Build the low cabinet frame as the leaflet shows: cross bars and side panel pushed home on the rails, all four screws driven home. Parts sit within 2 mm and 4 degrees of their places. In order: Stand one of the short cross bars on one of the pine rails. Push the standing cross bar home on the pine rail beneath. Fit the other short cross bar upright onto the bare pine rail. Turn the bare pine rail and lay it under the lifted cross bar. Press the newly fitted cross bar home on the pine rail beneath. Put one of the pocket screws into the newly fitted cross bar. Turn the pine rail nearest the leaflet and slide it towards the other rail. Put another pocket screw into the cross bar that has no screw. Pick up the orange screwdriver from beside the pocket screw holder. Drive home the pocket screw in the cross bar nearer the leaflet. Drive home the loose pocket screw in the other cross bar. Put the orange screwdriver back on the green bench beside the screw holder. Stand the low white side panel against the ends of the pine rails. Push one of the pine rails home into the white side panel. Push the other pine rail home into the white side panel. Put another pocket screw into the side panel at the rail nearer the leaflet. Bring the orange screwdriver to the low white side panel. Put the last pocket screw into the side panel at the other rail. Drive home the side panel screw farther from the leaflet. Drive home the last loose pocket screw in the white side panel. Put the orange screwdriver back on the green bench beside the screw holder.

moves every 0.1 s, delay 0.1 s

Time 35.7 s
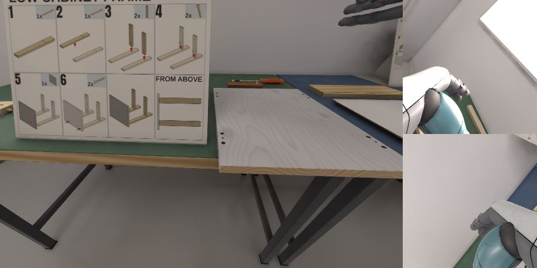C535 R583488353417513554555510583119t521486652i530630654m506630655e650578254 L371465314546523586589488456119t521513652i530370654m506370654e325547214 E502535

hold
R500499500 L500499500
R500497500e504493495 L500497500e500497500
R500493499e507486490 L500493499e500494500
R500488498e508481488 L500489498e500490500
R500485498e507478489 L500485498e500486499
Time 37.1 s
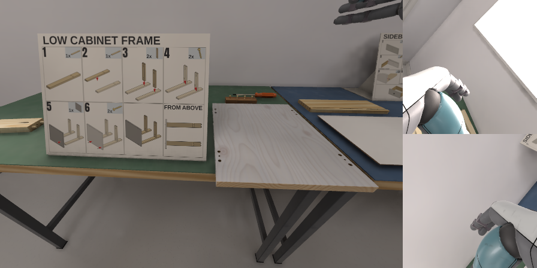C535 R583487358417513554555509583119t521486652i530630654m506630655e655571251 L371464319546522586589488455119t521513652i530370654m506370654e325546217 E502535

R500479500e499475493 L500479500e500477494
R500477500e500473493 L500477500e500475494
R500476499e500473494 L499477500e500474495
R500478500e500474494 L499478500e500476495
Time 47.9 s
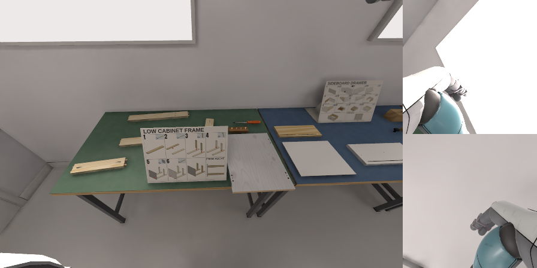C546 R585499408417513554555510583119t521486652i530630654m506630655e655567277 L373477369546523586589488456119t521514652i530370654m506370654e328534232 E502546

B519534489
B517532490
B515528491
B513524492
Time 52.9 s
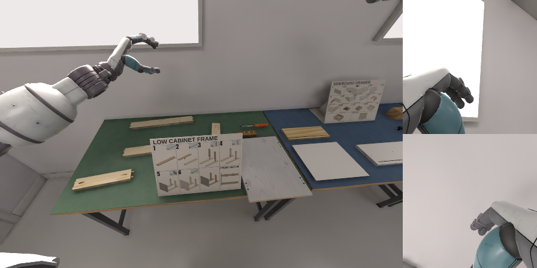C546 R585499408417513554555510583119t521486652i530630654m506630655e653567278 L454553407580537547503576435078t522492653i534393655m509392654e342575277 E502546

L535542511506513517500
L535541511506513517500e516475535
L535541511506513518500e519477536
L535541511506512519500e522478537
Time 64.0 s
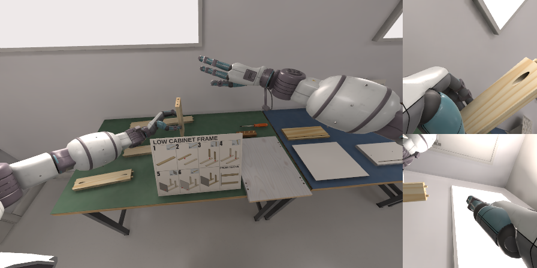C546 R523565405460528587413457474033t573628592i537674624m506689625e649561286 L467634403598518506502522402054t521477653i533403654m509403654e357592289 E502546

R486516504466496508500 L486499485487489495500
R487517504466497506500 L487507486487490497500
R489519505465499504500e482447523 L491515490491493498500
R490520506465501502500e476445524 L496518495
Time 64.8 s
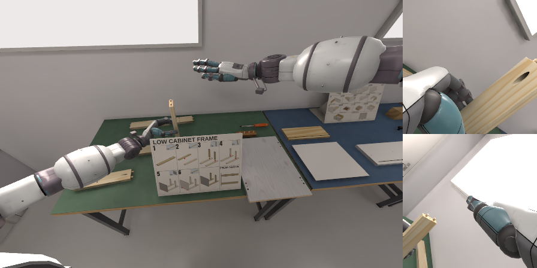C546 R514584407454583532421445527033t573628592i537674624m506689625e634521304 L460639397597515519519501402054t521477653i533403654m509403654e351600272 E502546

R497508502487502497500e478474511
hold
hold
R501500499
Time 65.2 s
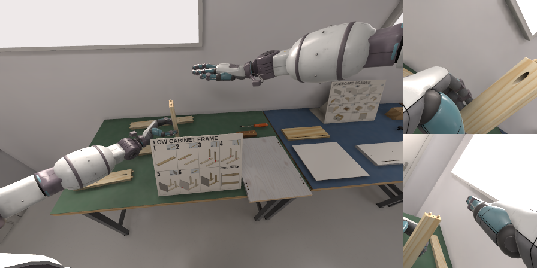C546 R513587407457588519420453537033t573628592i537674624m506689625e625510309 L460639397597515519519501402054t521477653i533403654m509403654e352600272 E502546

hold
hold
hold
R499500500 L499500500
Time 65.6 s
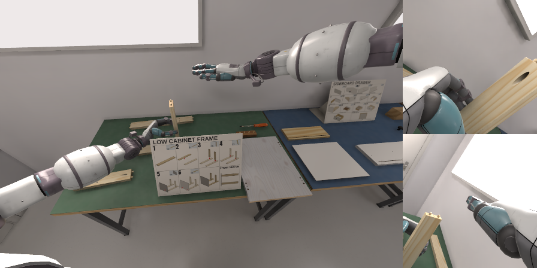C546 R513586407457588520420453537033t573628592i537674624m506689625e625510309 L460639397597515519519501402054t521477653i533403654m509403654e352600272 E502546

hold
hold
hold
L502504500
L505509500
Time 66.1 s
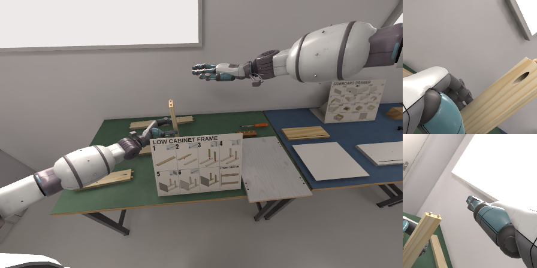C546 R513586407457588520420453536033t573628592i537674624m506689625e625510309 L460639397597515519519502402054t521477653i533403654m509403654e351600272 E502546

L507513501
R500501500 L507511502501499500500
L507510504
L506510505
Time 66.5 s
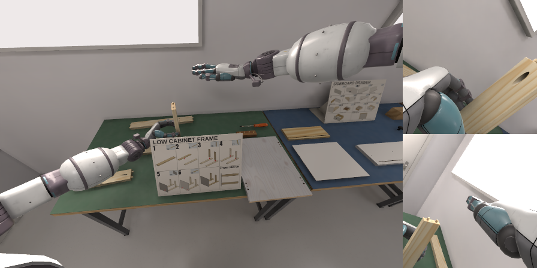C546 R513587407457588520420453536033t573628592i537674624m506689625e625510309 L463644397597515520520502402054t521477653i533403654m509403654e354603272 E502546

L504506504
hold
L500501500
hold
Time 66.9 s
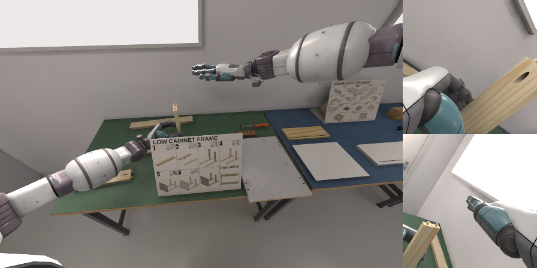C546 R513587407457588520420453536033t573628592i537674624m506689625e625510309 L464646399597515520520502402054t521477653i533403654m509403654e356606273 E502546

hold
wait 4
L501500500
L503501500
L503502501
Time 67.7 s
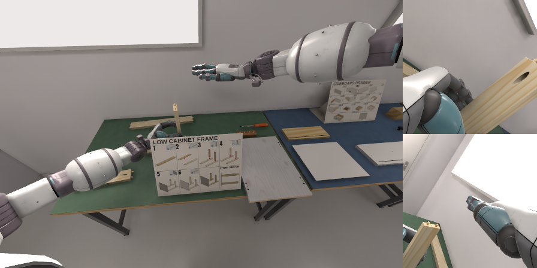C546 R513587407457588520420453536033t573628592i537674624m506689625e625510309 L464646399597515520520502402054t521477653i533403654m509403654e356606273 E502546

L502502501
L501502502
L502502501
L502503501
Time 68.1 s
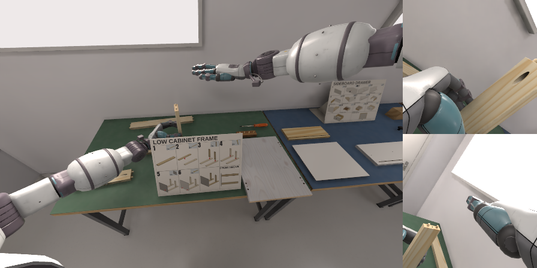C546 R513587407457588520420453536033t573628592i537674624m506689625e625510309 L465647399597515520520502402054t522477653i533403654m509403654e357607274 E502546

L502504501
L501505501
L500506500t500471493m499512498
hold
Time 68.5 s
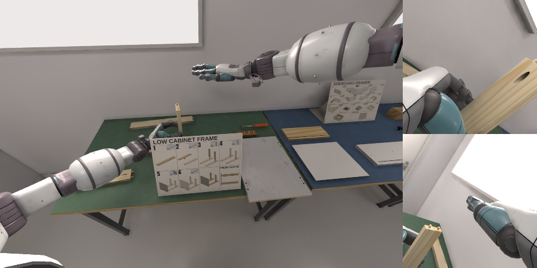C546 R513587407457588520420453536033t573628592i537674624m506689625e625510310 L466647400597515520520503402054t524477653i534403654m509403654e358607275 E502546

L499505499499500501500
hold
hold
hold
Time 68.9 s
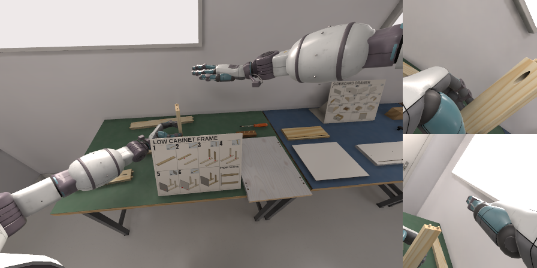C546 R513587407457588520420453536033t573628592i537674624m506689625e625510310 L465647400597515520520503402054t524477653i534403654m509403654e358607275 E502546

R500499501 L500500500
L500495500500500500500
L499494500
L499495500501500499500
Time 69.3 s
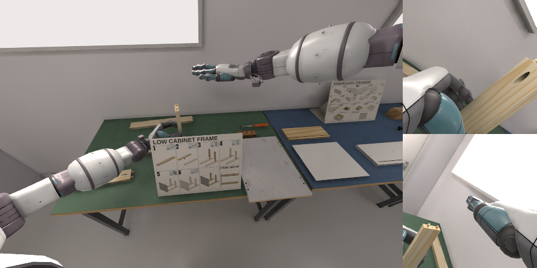C546 R513587406457588519420453537033t573628592i537674624m506689625e625510309 L465646399597516520520503402054t521477653i534403654m508403654e357607273 E502546

hold
hold
L500500500
hold
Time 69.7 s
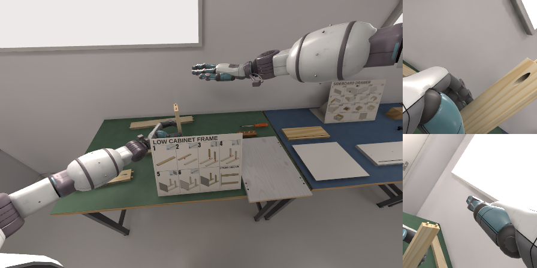C546 R513586407457588520420453536033t573628592i537674624m506689625e625510309 L465645399597515521520503402054t521477653i534403654m508402654e357607273 E502546

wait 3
L500501499499500500500
L500502498497500500500
L500502499
L500502500
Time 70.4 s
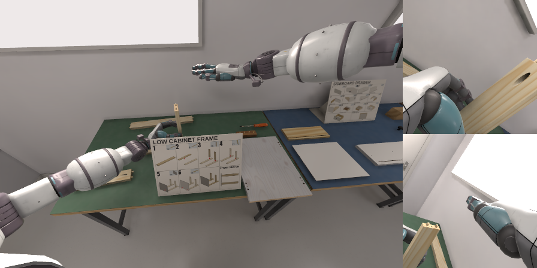C546 R513586407457588520420453536033t573628592i537674624m506689625e625510309 L465646399597515520520501402054t520477653i534403654m508402654e357606273 E502546

L500502500
L500503500
L500502500
L500503500
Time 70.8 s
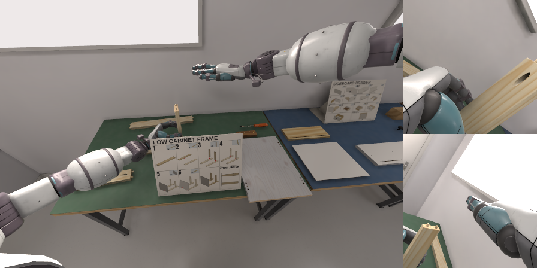C546 R513587407457588520420453536033t573628592i537674624m506689625e625510309 L465647399597515520520501402054t520477653i534403654m508402654e357606274 E502546

L500502500
L500503499
L500503499
hold
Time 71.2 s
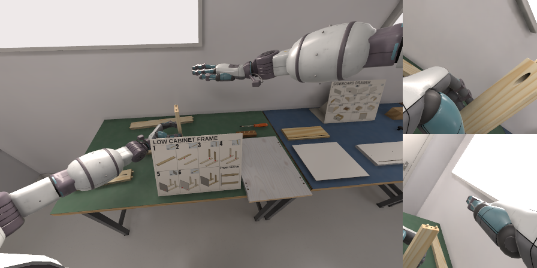C546 R513587407457588520420453536033t573628592i537674624m506689625e625510309 L465647399597515520520501402054t521477653i534403654m508402654e357606274 E502546

hold
R490503499 L500501500t501485498i499509499m500507499
R479507498 L500500500t499500500i500501500m500501500
R466511497 Lt500501500i500499500m500499500
R459512496
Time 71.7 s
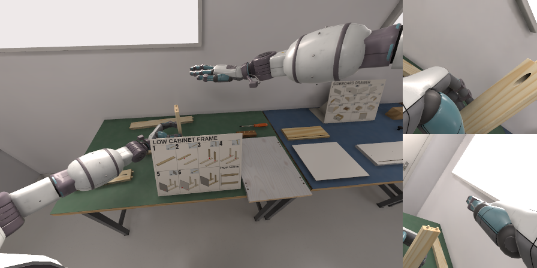C546 R509588406457588519420453537033t573628592i537674624m506689625e623511311 L465648399597515520520501402055t521478653i534402655m509402655e357606274 E502546

R454514495 Lt500500499i500499500m500499500
R455515495 Lt500501500i500499500m500499500
R455514495 Lt500505500i500495500m500495500
R456514494 L497499499t500511501i500491500m500491500
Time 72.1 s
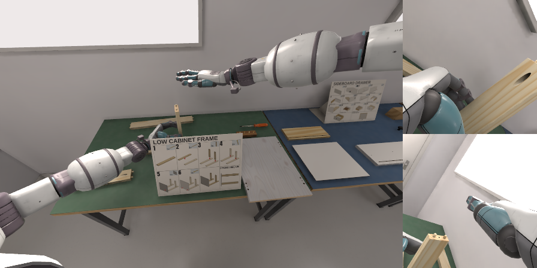C546 R492593404457588519420453537033t573628592i537674624m506689625e614514318 L465648399597515520520501402059t521479653i534400655m509400655e357606274 E502546

R456515494 L484497497t501512501i500489500m500489500
R456516495 L469495494t501512500i500490500m500491500
R458521495 L460492492i500496500m500496500
R462527495 L460490490
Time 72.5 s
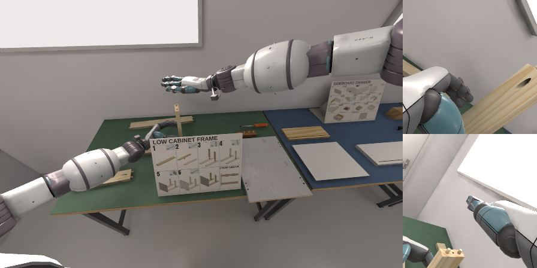C546 R474600402457588519420453537033t573628592i537674624m506689625e604519325 L459647398597515520520501402082t521491654i534389655m509389655e353602272 E502546

R470536496500501500500 L465483488t500501500i500502500m500501500
R478539498 L471476486
R484535498 L476470485
R488528498 L478471486
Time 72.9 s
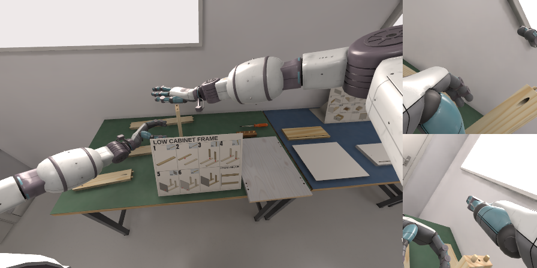C546 R461612401458589519420454537033t573628592i537674624m506689625e596531331 L445640393597515521521501402086t521495653i534389655m509388655e345591267 E502546

R493521499 L486481491
R498519499 L494493496
R500517500 L501501499
R501515501
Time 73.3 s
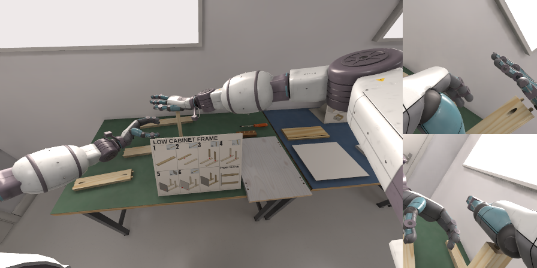C546 R458622401457588520420453537033t573628592i537674624m506689625e593541333 L439632390597515520521501402086t521495653i534389655m509389655e339583263 E502546

R501512501
R501513500
R500512499t502500500
R500512500
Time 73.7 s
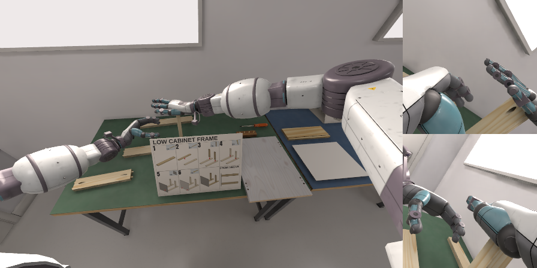C546 R458627401457588520420453537033t573628592i537674624m506689625e593546332 L439632389597515520520501402086t521495653i534389655m509389655e339583263 E502546

R500514500t499501500
R500516501
R500517502
R499518502t495502500
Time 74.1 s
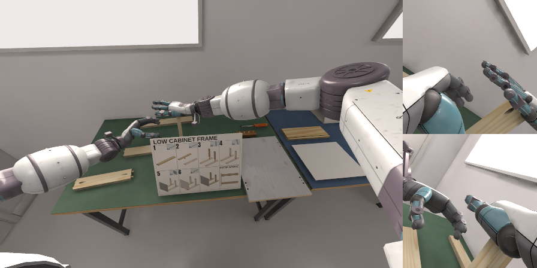C546 R458629401458589520419454537034t576627591i537674624m506689625e592547334 L439632390597515520520501402086t521495653i534389655m509389655e339583264 E502546

R499517502t494502501
Rt496501501
Rt496501500
hold
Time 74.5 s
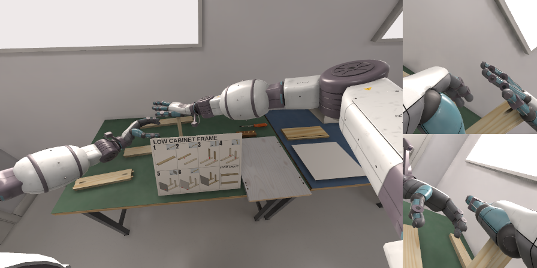C546 R458630401460589520419455537034t575627592i537674624m506689625e591546334 L439633390597515520520501402086t521495653i534389655m509389655e339583264 E502546

Rt495502500
Rt496502500 L499499504
Rt496502500
Rt496502500
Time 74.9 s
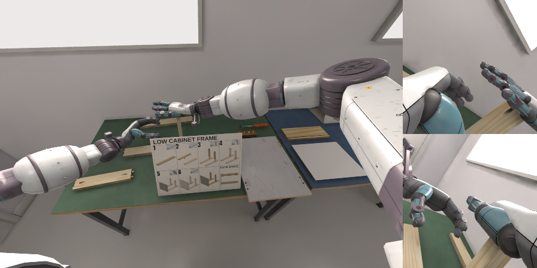C546 R458630401460589520419455537033t573628592i537674624m506689625e591545334 L439632390597515520520501402086t521495653i534389655m509389655e339583264 E502546

Rt496501500
Rt494502500 L499500506
L499500507
hold
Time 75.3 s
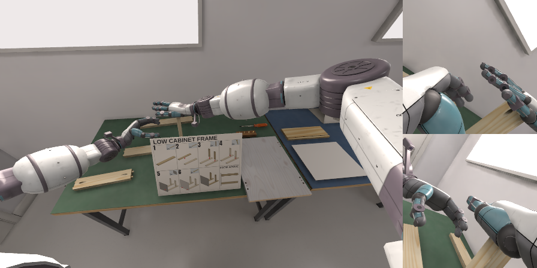C546 R458630401460589520419455537033t572628592i537674624m506689625e591545334 L439632390597515520520501402086t521495653i534389655m509389655e339583264 E502546

Rt496501500
Rt497501500
Rt497501500 L499501504
Rt499501500
R498518503
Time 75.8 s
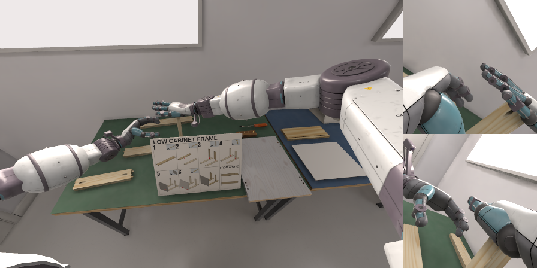C546 R458630401460589520419455537032t570629592i537674624m506689625e591546334 L439632391597515520520501402086t521495653i534389655m509389655e339583265 E502546

R498521502
R498523502t496501500
Rt496501500
Rt495502500
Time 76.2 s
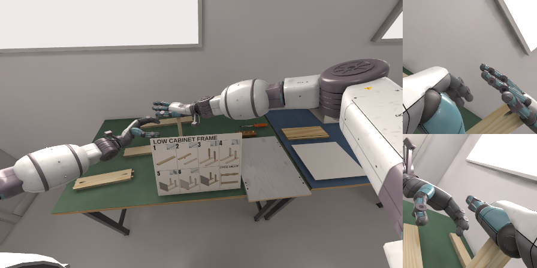C545 R459630402460589520419455537033t573628592i537674624m506689625e591546335 L439632391597515520520501402086t521495653i534389655m509389655e339583265 E502546

hold
Rt496501500
Rt495502500
Rt494502500 L499501504
R497519503 L498501504499500501500t500498500i500502500m500502500
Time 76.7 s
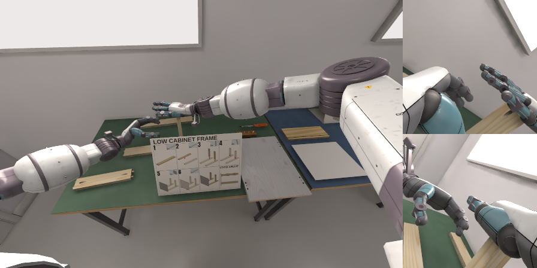C545 R459630402461590520418456537033t572628592i537674624m506689625e591545335 L439632391597515520520501402086t521495653i534389655m509389655e339583265 E502546

R497509502 L494502502499499504500t500495500i500505500m500505500
R497494502500499503500 L488503499499498508500
R497473501 L483503495499496513500t500499500i499500500m500500499
R498453500501500502500 L479502493498496516500t500493500i499503500m500503499
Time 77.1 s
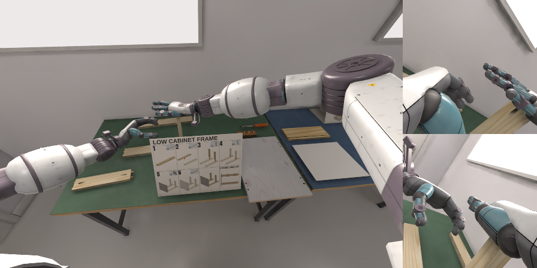C546 R459628400461590520418456537032t570629592i537674624m506689625e591543333 L435633389595523522522501402077t521491653i534394655m509393655e338581261 E502546

R502443499502501501500t501500500 L478503489498496518500t500499500i500501500m500502500
R507448500505502500500t503499500 L478504488498497518500t500497500i500502500
R516465508512504502500t503499500 L478508487497497518500t500502500
R525480517519506503500 L478507491497498518500t500501500
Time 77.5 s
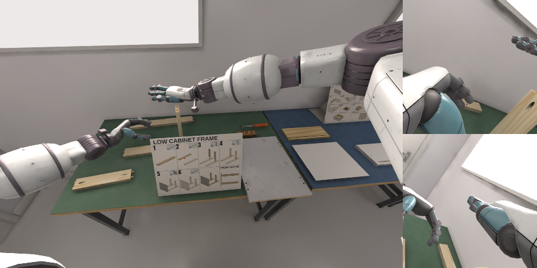C546 R460606402460588526419453536032t571629592i537674624m506689625e594528332 L426634386585545526527505404073t521488653i534395655m509395655e334577254 E502546

R533493523522508505500e546568481 L479509490497498518500
R534492524523510506500e540576478 L479505491497498518500
R534494523522512507500e533581474 L478506487497498518500
R533495521520514507500 L477507486497499517500
